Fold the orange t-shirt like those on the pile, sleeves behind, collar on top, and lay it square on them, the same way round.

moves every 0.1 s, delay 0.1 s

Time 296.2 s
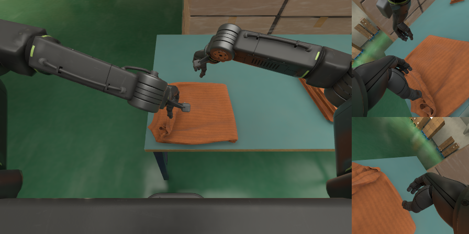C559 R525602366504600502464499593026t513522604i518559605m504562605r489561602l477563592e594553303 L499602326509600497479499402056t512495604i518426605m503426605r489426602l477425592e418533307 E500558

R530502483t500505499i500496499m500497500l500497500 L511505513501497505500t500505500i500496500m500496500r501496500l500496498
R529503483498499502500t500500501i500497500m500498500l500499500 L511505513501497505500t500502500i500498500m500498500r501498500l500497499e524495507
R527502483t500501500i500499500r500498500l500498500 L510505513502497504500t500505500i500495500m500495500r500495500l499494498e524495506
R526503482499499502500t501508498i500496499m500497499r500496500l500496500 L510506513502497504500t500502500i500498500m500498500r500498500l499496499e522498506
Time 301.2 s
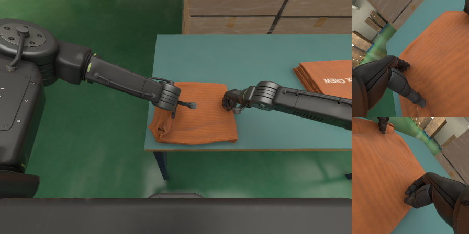C559 R554629344500600500463500593006t512531604i518549606m504549605r489549602l477550592e618562276 L498625343500600500494500400081t512511603i518411604m503410605r490410602l476412586e431545313 E500558

R499500499 L480504499e486500496
L480503500e486499496
L480503499e484501495
L479503499e485500495
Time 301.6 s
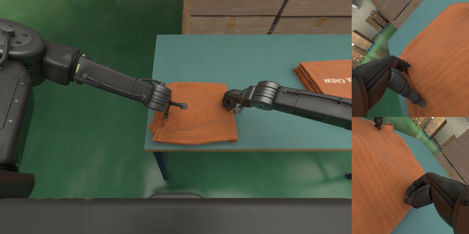C559 R554629344500600500463500593006t512531604i518549606m504549605r489549602l477550592e618562277 L492626343500600500494500400081t512511603i518411604m503410605r490410602l476412586e426544312 E500558

L478502499e484499494
L478501499e482499493
L481501499
L485499499
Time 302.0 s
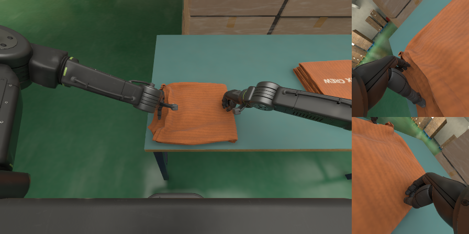C559 R554629344500600500463500593006t512531604i518549606m504549605r489549602l477550592e618562277 L484627343500600500494500400081t512511603i518411604m503410605r490410602l476412586e420543310 E500558

L490496499
L494493499
L496488499
L497483499
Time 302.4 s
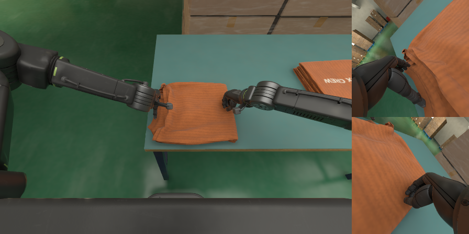C559 R554629344500600500463500593006t512531604i518549606m504549605r489549602l477550592e619562277 L481626343500600500494500400081t512511603i518411604m503410605r490410602l476412586e416543308 E500558

L497478499
L498475499e497482496
L499476499
L499481500
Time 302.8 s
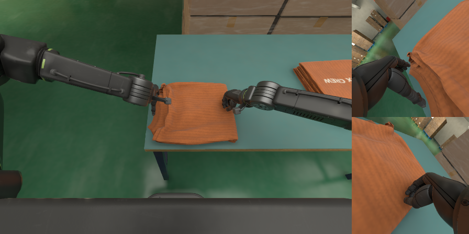C559 R554629344500600500463500593006t512531604i518549606m504549605r489549602l477550592e619562277 L480618343500600500494500400081t512511603i518411604m503410605r490410602l476412586e414538307 E500558

L499488499
hold
L499498499
hold
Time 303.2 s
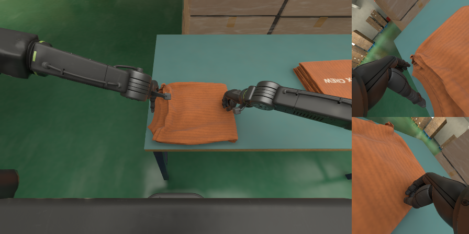C559 R554629344500600500463500593006t512531604i518549606m504549605r489549602l477550592e619562277 L480614343500600500494500400081t512511603i518411604m503410605r490410602l476412586e413535306 E500558

hold
R500490499t500499500i500501500r500501500l500501500 L504493499500498500500t500499500i499501500r500503500l500502501
R500481500t500497500i500503500m500502500r500502500l500503500 L509487499500496500500t500491502i499505501m500503500r500506500l500504502
R501469501 L517479499500494501500t500498501i500502501m500502500r500502500l500501500
R502463503t500497500m500502500r500502500 L524476499500492501500t500495501i500504500m500507500r500505500l500503502
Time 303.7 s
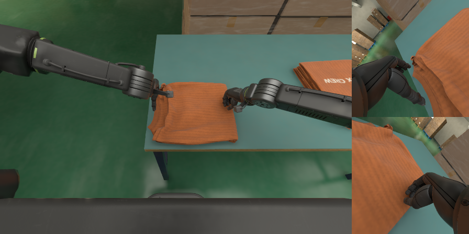C559 R554625344500600500463500593009t512529604i518550606m504550605r489551602l477552592e619561276 L482612343500600500497500400079t513506604i517417606m503412605r490414602l476415587e414534306 E500558

R505464505t500497500i500502500m500503500r500503500l500502500 L530479499500491500500t500495500i500507499m500511500r500509500l500505503e534488511
R507469506500499500500t500497500i500502500l500503500 L533485499500490500500t500492500m500512500r500511500e540485511
R510474509t500497500i500503500m500503500r500503500l500504500 L535491498500491500500t500491500i500505499m500506500r500504500l501508503e548480509
R514478512500498500500 L537494498501491500500t500495500i500506499m500505500r500504500l501505502e550484508
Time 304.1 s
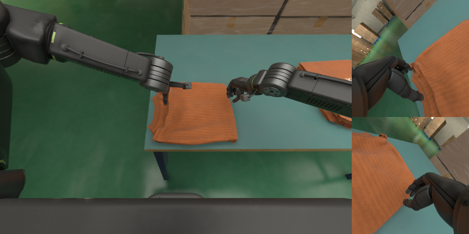C559 R556614346500600500462500593015t512525604i518553606m504553605r489554602l477555592e620557275 L492606343500600499508499400063t513499605i517424606m503424605r490424602l476420590e424530309 E500558

R519480515t500497500i500504500m500503500r500503500l500503500 L539495497501491500500t500495500i500504500m500505500r500504500l500503501e549492507
R523482518 L540496497501490500500t500496500i500503500m500505500r500507500l500506501e549496505
R527484521501499500500t500496500i500504500m500504500r500504500l500503500 L542497497500491500500t500496500i500504500m500505500r500504500l500505500e552497502
R530486523501498500500i500502500m500502500 L544497497500491499500t500494500m500505500r500505500l500505500e555494498
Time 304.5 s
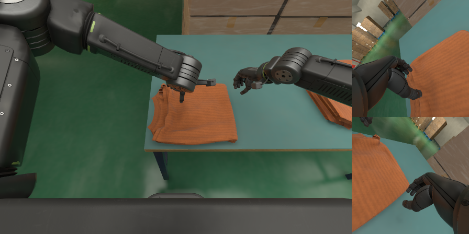C559 R563608352500600499461501592022t512523604i518557606m503556605r489557602l477559592e621554274 L506604343499600500520500402052t513493605i517429606m503429605r490429603l477429593e441525312 E500558

R535488526t500496500i500503500m500504500r500504500l500504500 L547498497500491499500t500496500i500504500m500505500r500505500l499504499e551506499
R536491527m500502500r500502500l500502500 L547498497501491499500t500496500i500505500m500505500r500505500l499504498e545521501
R533494525501499500500t501497500i500503500m500503500r500503500l500503500 L541499497501492500500t500496500i500505500m500505500r500505500e538523500
R526496520 L532499497501494500500t500496500i500505500m500504500r500504500l500498499e532515497
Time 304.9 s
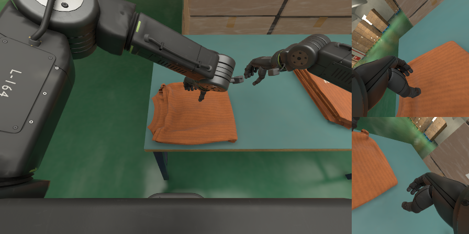C559 R575604361500600500459500591029t512519604i518560606m503560605r489561602l477562592e621552275 L522604342499600500530500405041t513488605i517435606m503435605r490434603l477436592e459527312 E500558

R515497512 L519499497t500496500l499500500e522505496
R506498504t500499500 Lt500494499i500504499m500502499l500501500
Lt501487498i500507499m500504499
R499499499500500499500 L499499499500500499500t500499500i500499500m501500500
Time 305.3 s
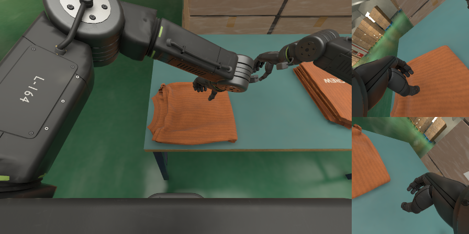C559 R580603365499600500458500591032t513517604i518562606m503561605r489562602l477564592e620552276 L529604342499600500534500406030t513482604i517440605m503439605r490438603l477436592e467530310 E500558

Lm500499501
hold
hold
B499497503
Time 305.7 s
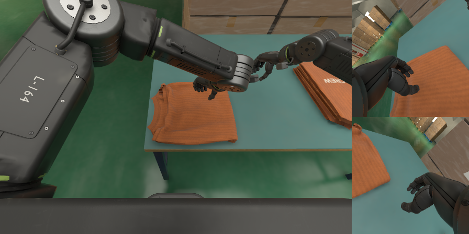C559 R581603365500600500458500591032t513517604i518562606m503562605r489562602l477564592e620552276 L529604342500600500534500406031t513482604i517438605m503439606r490438603l477436592e467530310 E500558

B496492509
B493486516
B490480522
B488474528
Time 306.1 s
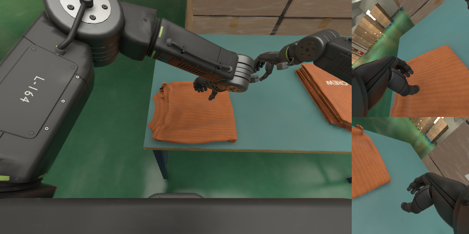C559 R581603365500600500458500591032t513517604i518562606m503562605r489562602l477564592e620552275 L530604341500600500534500406031t513482604i517438605m503439606r490438603l477436592e468530311 E500558

B486468534
B484462540
L499500500 B482457546
B480453551
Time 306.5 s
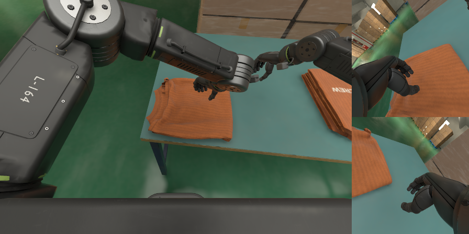C559 R581603365500600500458500591032t513517604i518562606m503562605r489562602l477564592e619552275 L530604341500600500534500406031t513482604i517438605m503439606r490438603l477436592e467530312 E500558

B478449556
B476444560
B475441563
B475438566
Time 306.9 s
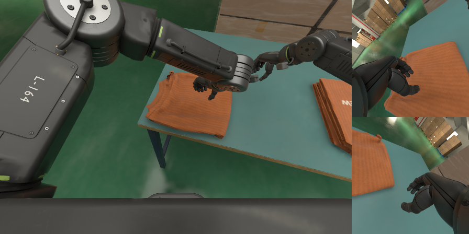C559 R581603365500600500458500591032t513517604i518562606m503562605r489562602l477564592e619552275 L529604342500600500534500406031t513482604i517438605m503439606r490438603l477436592e467530313 E500558

B474436569
B473434571
B473433572
B473431572
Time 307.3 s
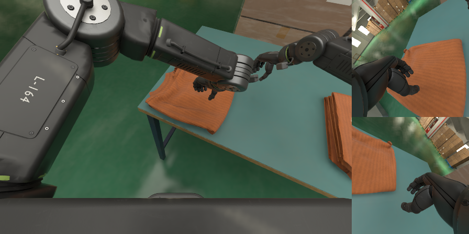C559 R581604365500600500458500591032t513517604i518562606m503562605r489562602l477564592e618552275 L529604342500600500534500406031t513482604i517438605m503439606r490438603l477436592e466530313 E500558

B472431573
B472432572
B473434571
B474435569
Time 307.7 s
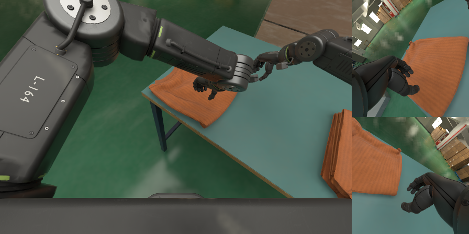C559 R581603366500600500458500591032t513517604i518562606m503562605r489562602l477564592e618552275 L529604342500600500534500406031t513482604i517438605m503439606r490438603l477436592e466530313 E500558

B475437568
B475440565
B476444561
B478447556
